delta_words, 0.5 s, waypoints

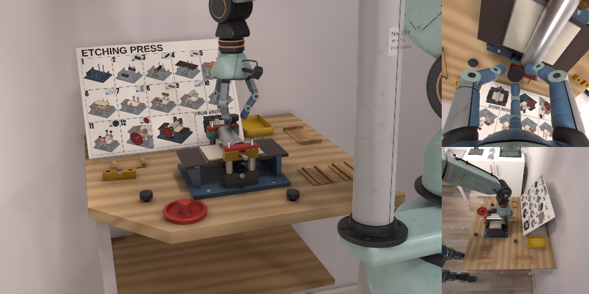R 20 351 1114, 0 100 0, -99 0 -13, 37, tips 0 -26 147, 23 13 147, -23 13 146. Base. Camera 482, -1 36 93, 100 2 0

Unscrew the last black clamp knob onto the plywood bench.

R away 1 cw 68 open 1t500500500i500500500m500499500 B500500500
